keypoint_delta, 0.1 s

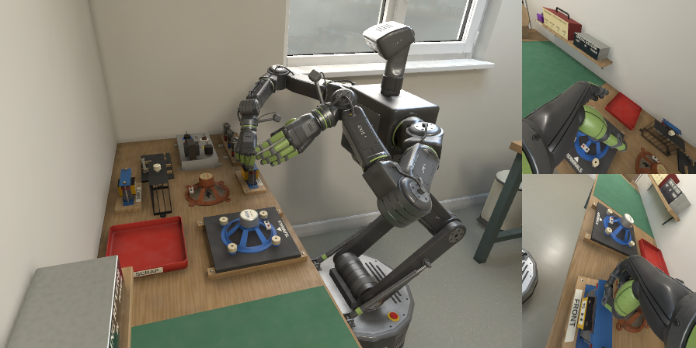R -25 609 1122, 0 100 1, -5 1 -100, 0, tips 18 37 105, 19 56 108, 7 45 63, -10 41 57, -22 42 52. L 22 376 837, -77 56 31, 36 -1 93, 96, tips 15 12 123, 21 -106 124, 4 -106 125, -13 -107 122, -28 -104 102. Base. Camera 698, 1 49 87, 100 -2 0

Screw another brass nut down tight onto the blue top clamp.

R503501501507500499495500501t502517489i504482487m500500500r500502499l501499501 L500500500500501500500501500 B500500500
